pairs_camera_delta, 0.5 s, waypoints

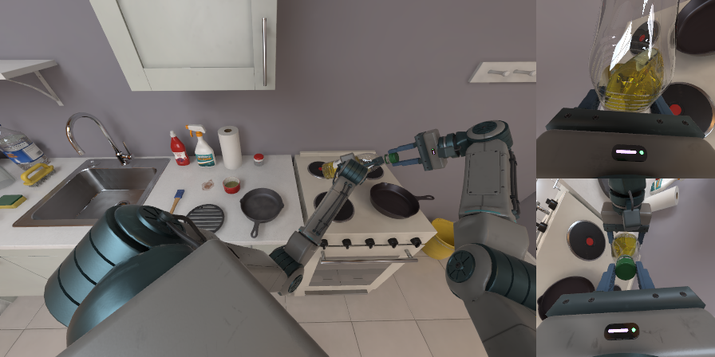R 431 -72 637, -57 13 81, -38 -92 -11, 35. L 336 -50 776, 35 -16 92, 29 96 5, 75. Head 44 42. Camera 725, 0 -74 -68

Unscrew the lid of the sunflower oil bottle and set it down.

R: position x=+1 y=+0 z=-5 rotation rx=+5.2 ry=-1.1 rz=-7.6 grip=-5 | L: position x=+0 y=-1 z=-3 rotation rx=+0.0 ry=+0.3 rz=-0.3 grip=-6
